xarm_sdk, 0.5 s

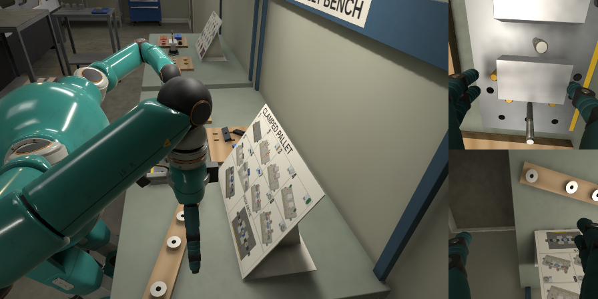R 362 -409 260, 0 0 -100, 0 100 0, 126, tips 0 -75 146, 12 74 147, -12 74 147. L 356 235 67, 5 0 -100, -100 0 -5, 109, tips 0 63 146, 12 -62 147, -12 -63 147. Base. Camera 346 -761 663, 16 81 -56, 98 -17 3
right.set_servo_cartesian([361.6, -408.7, 260.4, -179.9, 0.2, 180.0])
right.set_gripper_position(850)
right.move_thumb(0.0, -74.9, 145.6)
right.move_index(11.5, 73.7, 146.7)
right.move_middle(-11.5, 73.7, 146.7)
left.set_servo_cartesian([356.1, 235.4, 66.8, -177.1, -0.2, -90.0])
left.set_gripper_position(733)
left.move_thumb(0.0, 63.4, 146.1)
left.move_index(11.5, -62.3, 146.9)
left.move_middle(-11.5, -62.7, 146.7)
base.move(0.0, 0.0, 0.0)

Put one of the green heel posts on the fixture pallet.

right.set_servo_cartesian([361.8, -408.8, 260.3, -179.9, 0.2, 180.0])
right.move_index(11.5, 73.6, 146.8)
right.move_middle(-11.5, 73.6, 146.8)
left.set_servo_cartesian([357.3, 234.8, 81.9, -177.0, -0.2, -90.1])
left.set_gripper_position(738)
left.move_thumb(0.0, 64.3, 145.3)
left.move_index(11.5, -62.7, 146.8)
left.move_middle(-11.5, -63.4, 146.6)
base.move(-0.2, 0.1, 0.0)
